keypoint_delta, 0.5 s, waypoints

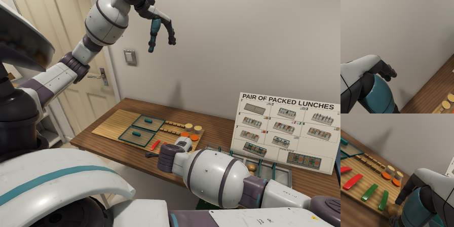R 29 670 614, 13 96 26, 41 -29 86, 14, tips 21 34 153, 23 82 155, 9 54 83. L -50 229 889, 0 100 0, -66 0 -75, 119, tips 22 14 152, 30 -130 154, 6 -130 154. Base. Camera 716, -3 57 82, 100 6 0

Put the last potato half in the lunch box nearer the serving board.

R552420528491502451485519427t501508498i501491498m500501497 L500500500 B500500500
